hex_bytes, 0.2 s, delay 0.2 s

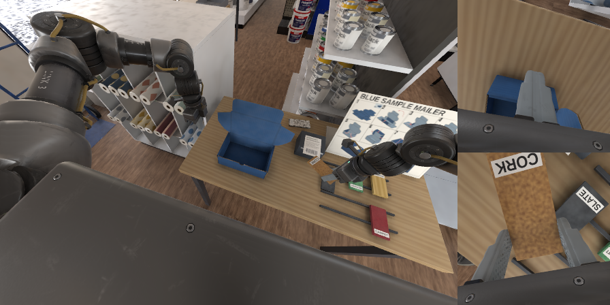R 410 566 250, -12 97 21, 85 -1 53, 55. L -128 517 462, 5 100 -2, 32 0 95, 0. Base. Camera 681, 0 85 53, 100 0 0

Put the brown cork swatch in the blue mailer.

A59685899860800673A37800800800800800800FFC800800800
